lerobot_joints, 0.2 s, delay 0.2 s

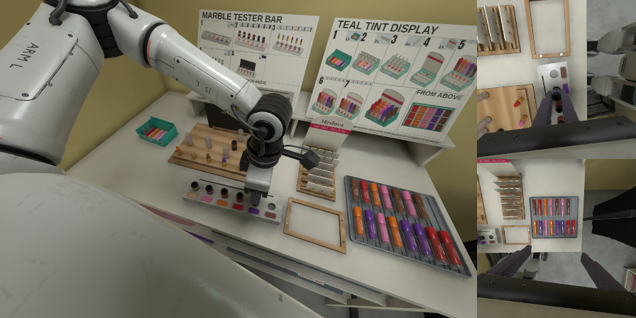R joints 124 58 -99 100 -68 107 -136, 420 -310 1131, 0 0 -100, 0 -100 0, 128. L joints 112 28 -116 120 -80 68 9, 356 96 919, 0 0 -100, -97 -23 0, 21. Torso joints 369. Base. Head 28 49. Camera 138 37 1335, 57 31 -76, 47 -88 0
{"right_j1.pos": 124.5, "right_j2.pos": 57.9, "right_j3.pos": -98.5, "right_j4.pos": 99.6, "right_j5.pos": -68.1, "right_j6.pos": 107.2, "right_j7.pos": -136.2, "right_grip.pos": 100, "left_j1.pos": 111.6, "left_j2.pos": 28.3, "left_j3.pos": -116.1, "left_j4.pos": 120.0, "left_j5.pos": -80.2, "left_j6.pos": 67.7, "left_j7.pos": 8.5, "left_grip.pos": 16, "t1.pos": 369.4, "forward.pos": 0.0, "left.pos": 0.0, "turn_left.pos": 0.0, "pan.pos": 28.0, "tilt.pos": 49.4}

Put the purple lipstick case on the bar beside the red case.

{"right_j1.pos": 124.5, "right_j2.pos": 57.9, "right_j3.pos": -98.5, "right_j4.pos": 99.6, "right_j5.pos": -68.1, "right_j6.pos": 107.2, "right_j7.pos": -136.2, "right_grip.pos": 100, "left_j1.pos": 110.7, "left_j2.pos": 27.9, "left_j3.pos": -116.7, "left_j4.pos": 119.8, "left_j5.pos": -81.3, "left_j6.pos": 67.0, "left_j7.pos": 9.0, "left_grip.pos": 10, "t1.pos": 369.4, "forward.pos": -0.1, "left.pos": 0.0, "turn_left.pos": 0.0, "pan.pos": 28.0, "tilt.pos": 49.4}
